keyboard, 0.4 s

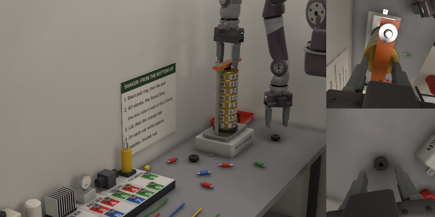R 425 705 1934, 0 100 0, -99 0 -16, 56. L 226 452 1880, -1 100 -1, 83 1 -55, 48. Base. Camera 776, 0 32 95, 100 1 0

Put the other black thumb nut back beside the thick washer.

L> r9 s1 i1
